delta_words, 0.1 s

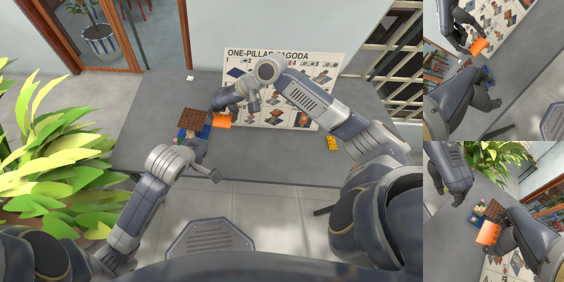R 36 499 390, 1 100 0, -98 1 19, 40, tips 15 8 124, 16 80 125, 6 45 63, -10 43 56, -22 42 51. L -37 556 250, 0 100 0, -38 0 -93, 21, tips 15 -22 125, 15 -72 126, 6 -43 74, -10 -40 66, -22 -39 59. Base. Camera 643, 0 86 51, 100 0 0

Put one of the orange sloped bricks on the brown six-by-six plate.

R left 60 up 3 away 9 cw 1 tipleft 1 close 15t501523497i502479496m500500500r500500500l500500500 L right 0 open 1t500500500i500500500m500500499r500500500l500500500 B500500500
